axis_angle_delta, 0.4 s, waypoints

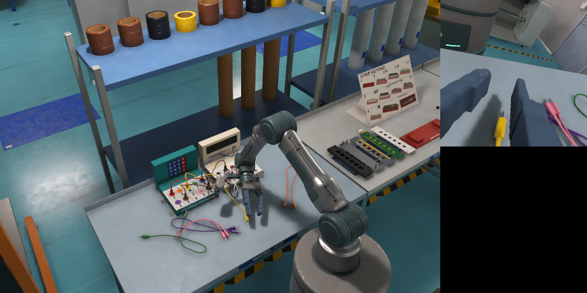R 407 104 65, -79 47 -39, 44 88 17, 32. Base. Camera -483 817 1347, 65 -42 -63, -57 -82 -3

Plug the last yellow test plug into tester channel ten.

position: 3.3 -0.8 -0.2; rotation: -0.19 -0.98 0.00 10.5
base: 0.0 0.0 0.0
